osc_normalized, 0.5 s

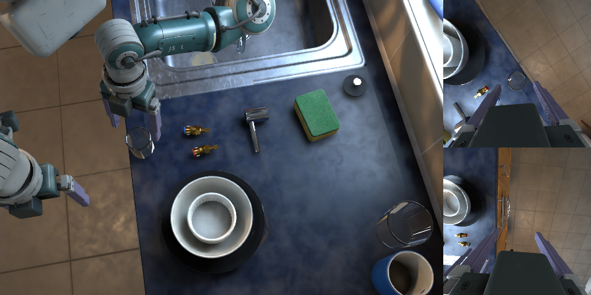R 394 -34 184, 0 0 -100, 0 -100 0, 80. L 247 96 98, 15 -9 -98, -50 -87 0, 72. Camera 602 200 903, -34 6 -94, 18 98 0

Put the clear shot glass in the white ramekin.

[0.000, 0.000, 0.000, 0.000, 0.000, 0.000, -1.00, 0.033, -0.018, -0.223, 0.000, 0.000, 0.000, -0.79]
